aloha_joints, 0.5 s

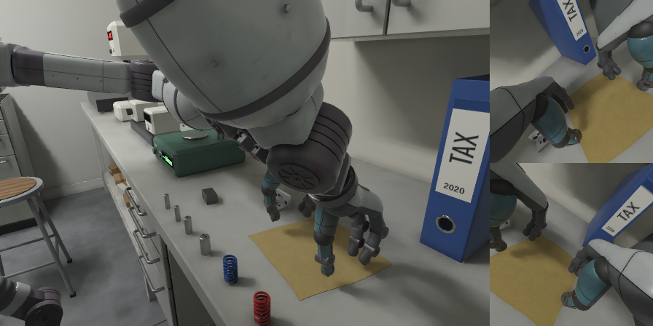R joints 0 127 -20 106 12 0 113, 631 -595 43, 0 3 -100, 100 1 0, 50, tips 21 23 153, 30 93 155, 6 93 154. L joints 108 -13 -93 78 44 -78 81, 655 -430 47, 0 -2 -100, -96 27 0, 50, tips 22 -23 153, 30 -93 155, 6 -93 154. Torso joints 433. Camera 282 -866 372, 48 80 -35, 85 -52 -3
[1.882, -0.226, -1.621, 1.362, 0.773, -1.366, 1.414, 0.42, 0.022, -0.023, 0.153, 0.030, -0.093, 0.155, 0.006, -0.093, 0.154, 0.002, 2.218, -0.350, 1.848, 0.212, 0.005, 1.973, 0.42, 0.021, 0.023, 0.153, 0.030, 0.093, 0.155, 0.006, 0.093, 0.154, 0.433]

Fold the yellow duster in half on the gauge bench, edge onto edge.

[1.847, -0.232, -1.634, 1.339, 0.736, -1.344, 1.414, 0.42, 0.022, -0.022, 0.153, 0.030, -0.093, 0.155, 0.006, -0.093, 0.154, -0.054, 2.179, -0.303, 1.829, 0.205, -0.024, 1.955, 0.42, 0.021, 0.023, 0.153, 0.030, 0.093, 0.155, 0.006, 0.093, 0.154, 0.434]
